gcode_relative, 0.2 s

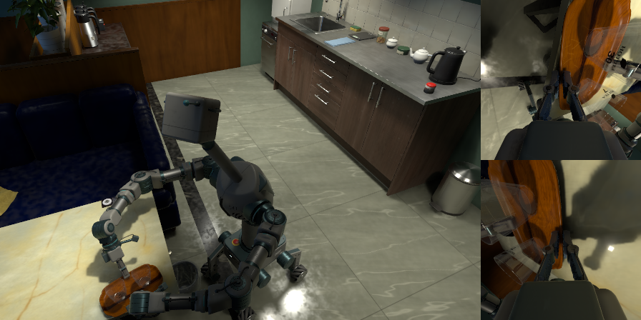R 695 -37 20, 0 49 -87, -2 -87 -49, 6. L 701 113 19, -1 -51 -86, -2 -86 51, 6. Base. Camera 741 794 1207, -48 -60 -64, -78 62 0

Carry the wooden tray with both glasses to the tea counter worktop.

T1 G91 G1 X-3.3 Y-0.2 Z18.9 A0.0 B0.0 C0.0 S0.0
T2 G91 G1 X-4.1 Y0.4 Z19.0 A0.0 B0.0 C0.0 S0.3
